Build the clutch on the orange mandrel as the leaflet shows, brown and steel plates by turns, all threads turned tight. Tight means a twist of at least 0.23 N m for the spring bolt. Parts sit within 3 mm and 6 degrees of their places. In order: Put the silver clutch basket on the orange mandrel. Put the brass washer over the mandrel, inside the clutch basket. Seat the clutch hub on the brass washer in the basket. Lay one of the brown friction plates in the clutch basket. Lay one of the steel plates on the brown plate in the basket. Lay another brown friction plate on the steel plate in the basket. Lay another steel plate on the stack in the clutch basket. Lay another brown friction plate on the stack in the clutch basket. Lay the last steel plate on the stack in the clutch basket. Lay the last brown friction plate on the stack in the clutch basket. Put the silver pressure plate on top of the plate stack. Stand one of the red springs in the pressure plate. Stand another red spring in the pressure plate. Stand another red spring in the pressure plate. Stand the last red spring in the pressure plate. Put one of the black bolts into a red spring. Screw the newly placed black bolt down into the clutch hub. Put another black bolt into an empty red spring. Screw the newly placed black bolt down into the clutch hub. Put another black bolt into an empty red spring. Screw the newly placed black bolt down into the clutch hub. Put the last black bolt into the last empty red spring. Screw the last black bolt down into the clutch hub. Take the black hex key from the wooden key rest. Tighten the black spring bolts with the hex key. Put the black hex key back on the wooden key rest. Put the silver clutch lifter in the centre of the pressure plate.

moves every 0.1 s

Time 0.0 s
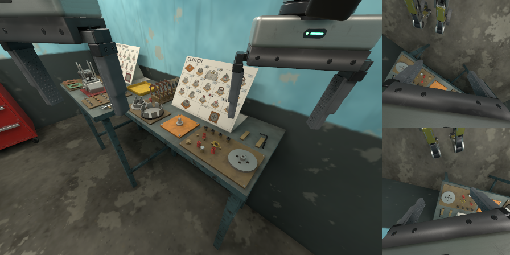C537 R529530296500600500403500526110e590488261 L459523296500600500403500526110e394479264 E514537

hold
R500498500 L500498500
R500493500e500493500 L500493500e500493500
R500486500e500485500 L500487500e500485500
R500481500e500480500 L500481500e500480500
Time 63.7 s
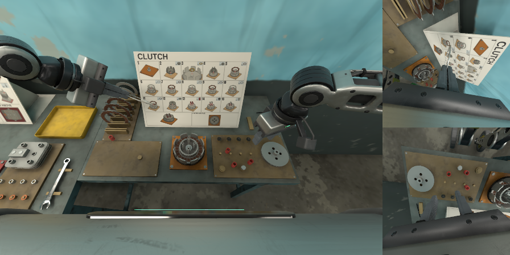C557 R554599303500600500405500468042e617528271 L449577329553575539540438567001e370520258 E500557

L529518478510512492500
L529519479511511492500
L529518479511511491500
L530518478510511491500
L529519478511511492500
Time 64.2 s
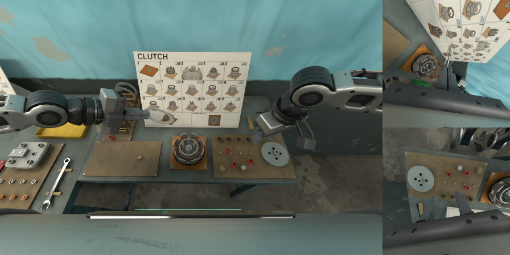C557 R554599303500600500405500467042e617528271 L465587317572557539541420543001e370526259 E500557

L530519479511511492500
L530519480511511492500
L530520481511511492500
L529521482510511492500
L524521485508509493500
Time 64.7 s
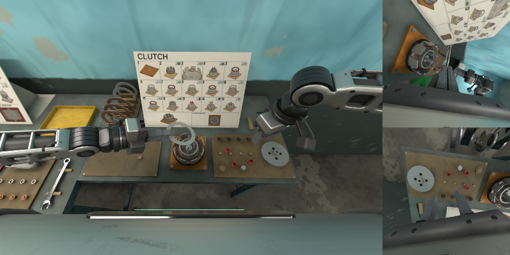C557 R554599303500600500405500467042e617528271 L481598307587538531534407517001e375544264 E500557

L517519489506506495500
L509514494503503498500
L503508498501502499500
L500504500
L500501500500500500500
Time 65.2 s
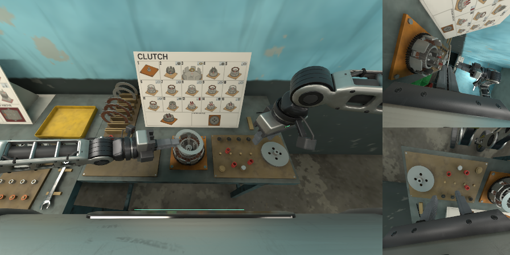C557 R554599303500600500405500468042e617528271 L486604303591531527530405510001e378550267 E500557

hold
hold
hold
L500504500
L500508500
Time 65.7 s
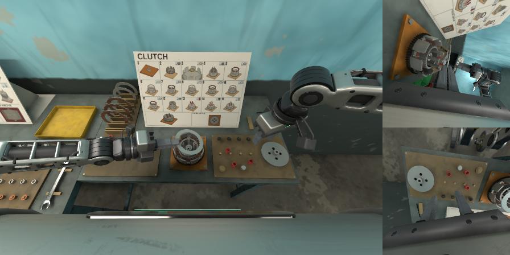C557 R554599303500600500405500468042e617528271 L486605304591531528530405510001e378551266 E500557

L500514500
L500519500
L499519500
L500516499e505507504
L500511500
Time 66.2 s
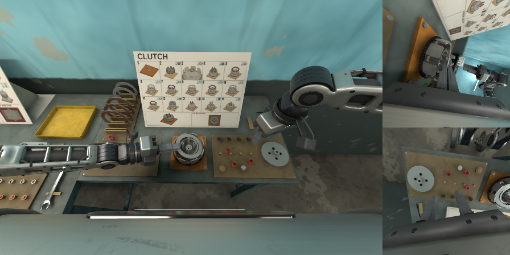C557 R554599303500600500405500467042e617528271 L486614303591531527530405510001e381555268 E500557

L500505501
L500502500
hold
hold
L500500500500500500510
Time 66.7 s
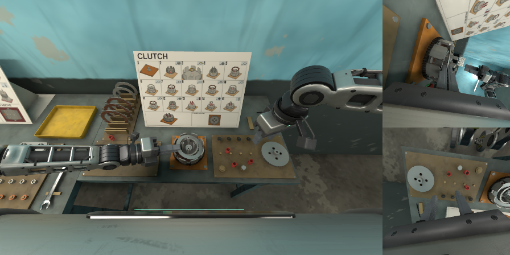C557 R554599303500600500405500467042e617528271 L486615303591531528530405509001e381555268 E500557

L499500500500500500508
L499501500
hold
hold
L498499500
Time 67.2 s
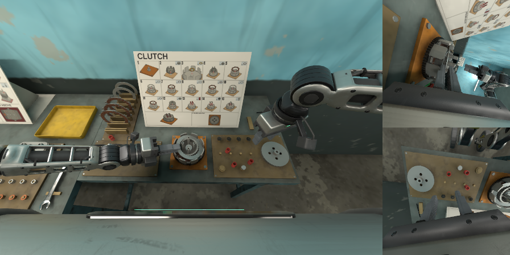C557 R554599303500600500405500468042e617528271 L486615303591531527530405510008e381555268 E500557

L495498499
L492496497
L489494496500499500500
L486493499498498502500
L484493503496496503512
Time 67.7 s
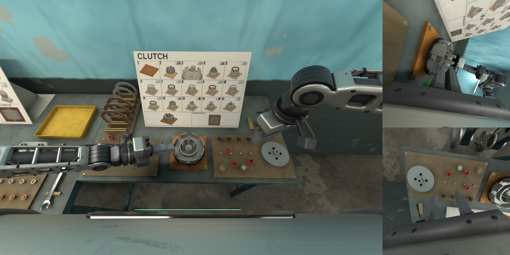C557 R554599303500600500405500467042e617528271 L480612303589534529532406512013e378551266 E500557

L481494509493493505500
L479495513490490507500
L478494514489489508500
L477495514488488509500
L477495515488488509500
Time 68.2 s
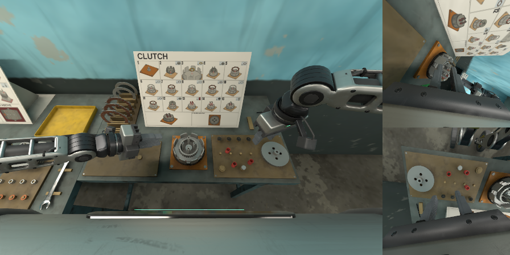C557 R554599303500600500405500467042e617528271 L468609310576553537540416537020e373543260 E500557

L477495514489488509500
L477494514489488509500
L477495513488488508500
L477494514488489508500
L477494514489489509500
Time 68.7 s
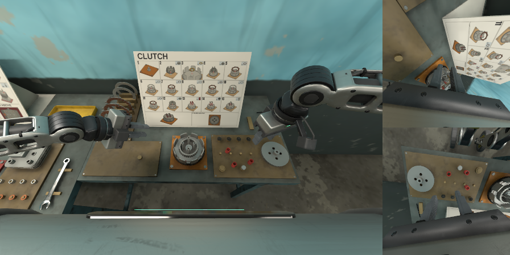C557 R554599303500600500405500468042e617528271 L455606317558572538541434563020e371538257 E500557

L477494514489488509500
L477494513488488509500
L477494512488488509500
L477494512489488509500
L477494512489489509500
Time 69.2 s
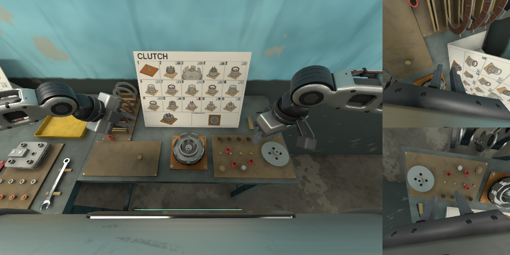C557 R554599303500600500405500467042e617528271 L442602324535588532533457584020e371535260 E500557

L477493513488489509500
L477493512488488509500
L477493512489488509500
L476493511489488509500
L476493511488488509500
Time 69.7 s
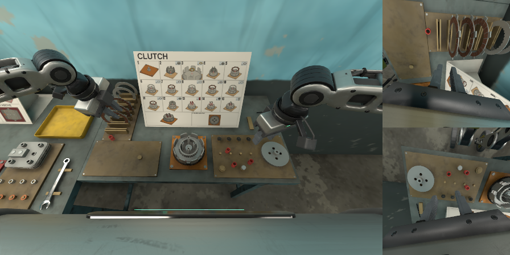C557 R554599303500600500405500467042e617528271 L429598331514598516518481597020e374533268 E500557

L477493511488488508500
L478493511489489508500
L480493510491491507500
L483494509494494505500
L488497506497496503500
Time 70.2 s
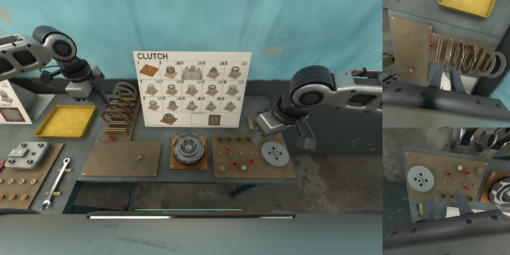C557 R554599303500600500405500467042e617528271 L419595336501600501502499600020e379532276 E500557

L493499504
L497500502500500501500
hold
hold
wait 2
L500503500
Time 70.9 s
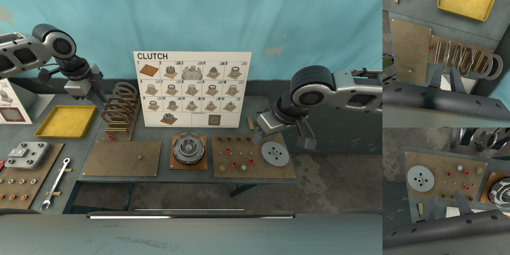C557 R554599303500600500405500467042e617528271 L418595337500600500502500600020e379532277 E500557

L500506500
L500512501
L500516501
L500518500
L500517500
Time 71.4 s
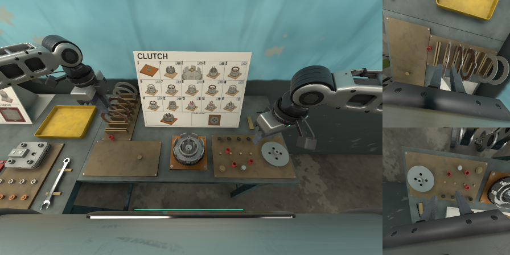C557 R554599303500600500405500467042e617528271 L417602337500600500502500600020e380534277 E500557

L500512500
L500507500
hold
hold
L500500500500500500480
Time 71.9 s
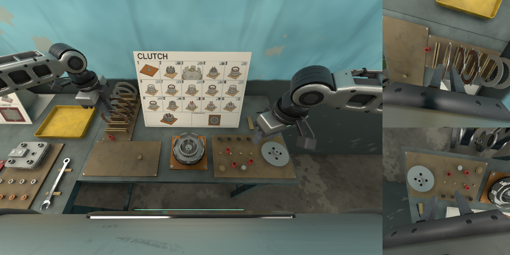C557 R554599303500600500405500467042e617528271 L418605337500600500502500600020e380536277 E500557

hold
hold
hold
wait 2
L500495500
L500489499
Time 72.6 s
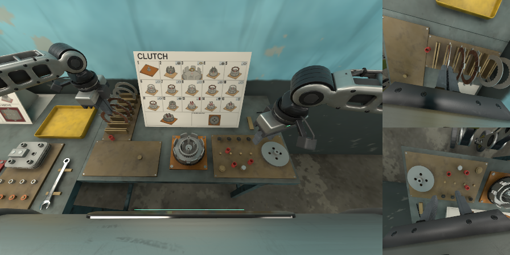C557 R554599303500600500405500467042e617528271 L418605337500600500502500600002e380536277 E500557

L503481499501501499500
L506477498503503498500
L512481495506506496500
L518488492509508493500
L524494489511510492500
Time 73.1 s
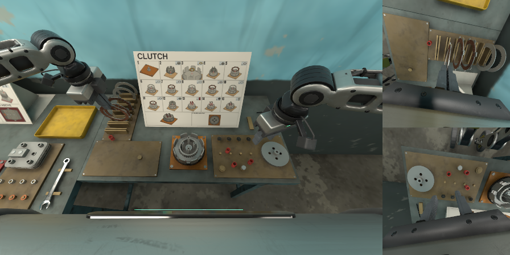C557 R554599303500600500405500467042e617528271 L423595335506599509510490599002e376533272 E500557

L527499487512511492500
L528501487512511491500
L528500487512512491500
L528500487512512491500
L528500487512511491500
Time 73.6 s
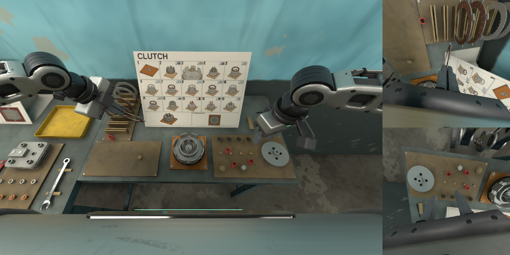C557 R554599303500600500405500467042e617528271 L438595328526592528527465590002e372534263 E500557

L528500486512511492500
L529500486512511492500
L528500487512511491500
L527500487512511491500
L526500487512511492500e499502495
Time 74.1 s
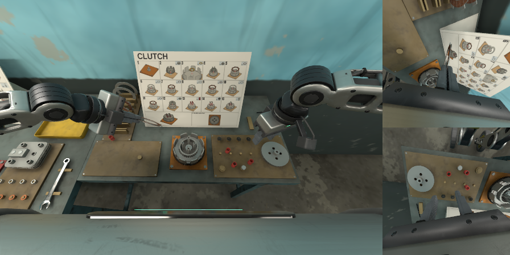C557 R554599303500600500405500467042e617528271 L453595320547578540536441572002e370535257 E500557

L526501488512511492500e500503498
L527501488512512491500
L527502487512512491500
L526501487512511492500
L526501487512511492500
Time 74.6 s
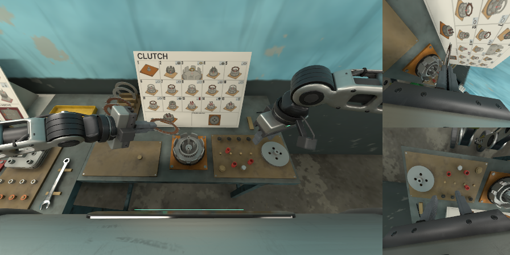C557 R554599303500600500405500467042e617528271 L468595313568559544539421548002e371539257 E500557

L526502487512511491500
L525504487512511491500
L524507486512511492500
L523510485512510492500
L519512487510508493500
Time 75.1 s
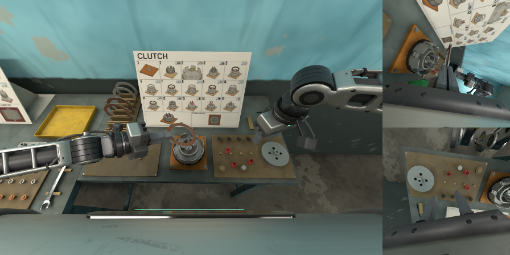C557 R554599303500600500405500467042e617528271 L482598306584537539532407520002e375552255 E500557

L514513490507507495500
L508511494504504498500
L503508498
L501504499500500500500
hold
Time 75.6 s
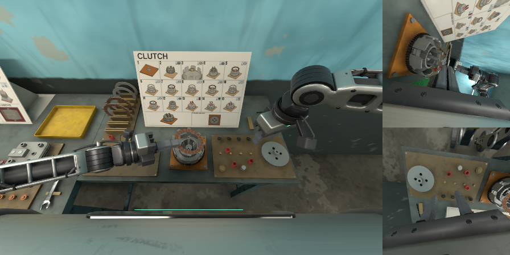C557 R554599303500600500405500468042e617528271 L486603302588531535528405512002e377559254 E500557

hold
hold
L500503501
L500508501
L500514500
L500519500
